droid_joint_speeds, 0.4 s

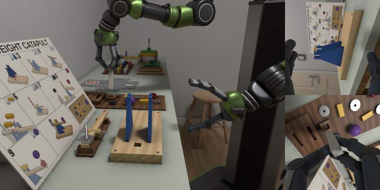R joints 14 0 100 -23 -75 -135, 479 -353 906, -5 9 -99, -53 84 11, 0, tips 0 -9 144, 12 16 147, -12 0 143. L joints -26 -23 81 42 -15 -50, 394 7 838, 76 -64 -4, -3 2 -100, 126, tips 0 75 145, 12 -74 147, -12 -74 147. Torso joints 746. Base. Camera 868 399 1069, -56 -77 -31, -81 59 0

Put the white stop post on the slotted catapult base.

[-0.53, 0.16, 0.04, -0.18, -0.40, 0.38, 1.00, 0.000, 0.004, -0.001, 0.000, -0.007, -0.003, 0.000, -0.003, 0.000, 0.00, 0.00, 0.00, 0.00, 0.00, 0.01, 0.00, 0.000, 0.000, 0.000, 0.000, 0.000, 0.000, 0.000, 0.000, 0.000, 0.000, 0.000, 0.000, 0.000]
